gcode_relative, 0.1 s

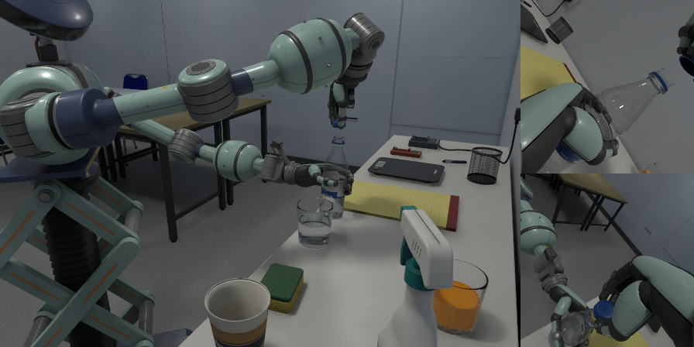R 694 -211 252, 0 1 -100, 23 97 1, 24, tips 15 28 124, 24 66 125, 7 67 124, -10 43 56. L 691 -236 104, 9 -100 -1, -100 -9 2, 20, tips 17 -35 122, 20 -75 124, 4 -64 124, -13 -70 121. Camera 307 -1018 451, 22 91 -35, 97 -24 -2

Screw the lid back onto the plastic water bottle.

T1 G91 G1 X0.7 Y-0.1 Z0.2 A0.0 B0.1 C0.2 S8.9
T2 G91 G1 X0.0 Y0.0 Z0.0 A0.0 B0.0 C0.0 S5.5
